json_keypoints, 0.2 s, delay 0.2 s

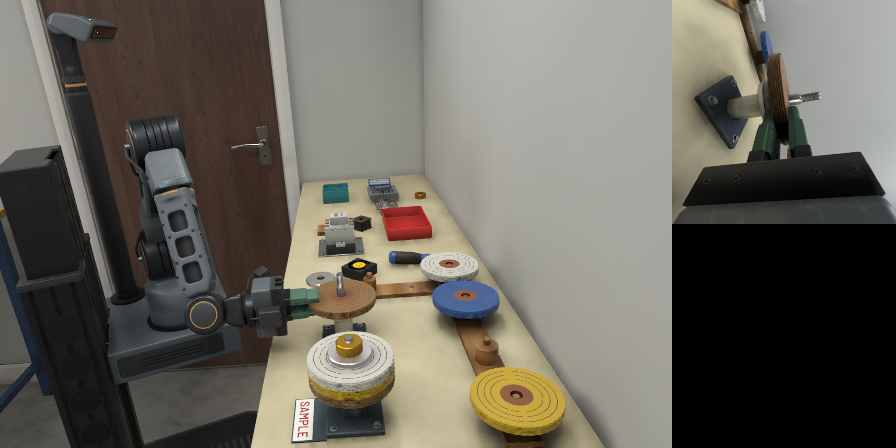R 283 -386 88, 96 -29 0, 0 0 100, 14. Base. Camera 55 -1161 535, 32 88 -35, 93 -37 -8
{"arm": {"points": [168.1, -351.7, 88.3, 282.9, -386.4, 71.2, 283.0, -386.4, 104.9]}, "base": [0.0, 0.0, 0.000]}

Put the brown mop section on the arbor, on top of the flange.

{"arm": {"points": [168.0, -351.8, 75.7, 282.8, -386.4, 52.7, 282.9, -386.5, 98.4]}, "base": [0.2, 0.0, 0.001]}
